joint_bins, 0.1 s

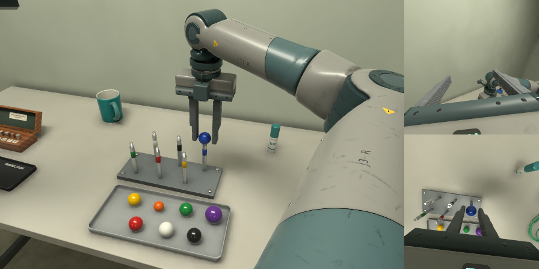R joints 90 23 -82 85 -91 98 -118, 669 -99 129, 0 0 -100, 0 -100 0, 40. L joints 64 28 -17 133 -129 84 47, 616 110 471, 79 -61 -10, -56 -77 29, 128. Torso joints 677. Camera 120 -242 529, 79 22 -57, 27 -96 1

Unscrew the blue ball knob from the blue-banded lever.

128 128 128 127 128 128 170 79 128 128 128 128 128 128 128 255 128
